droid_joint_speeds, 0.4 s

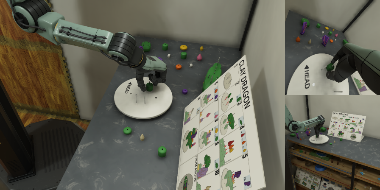R joints 46 15 76 33 -75 -66, 528 -295 51, 0 0 -100, 96 28 0, 20, tips 20 29 149, 20 84 150, 8 52 87, -14 48 79. Torso joints 778. Base. Camera 251 -992 715, 24 68 -69, 94 -34 -1

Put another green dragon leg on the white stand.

[-0.10, 0.00, 0.28, -0.07, -0.17, 0.25, 0.82, 0.000, 0.000, 0.000, 0.000, 0.000, 0.000, 0.000, 0.002, 0.004, 0.000, 0.000, 0.000, 0.000, 0.000, 0.000, 0.000]
